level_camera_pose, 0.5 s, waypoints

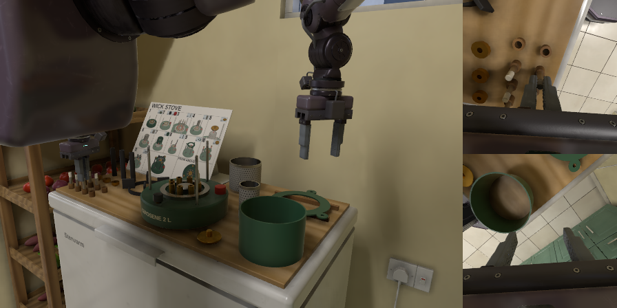R 195 164 660, 0 100 0, 94 0 35, 69. L -472 336 962, 0 100 0, -42 0 -91, 8. Base. Camera 407, 0 25 97, 100 -2 0
R549541415500600500594500535069 L382584490500600500458500409008 B500500500

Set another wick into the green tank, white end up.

L393568489500600501452501412006
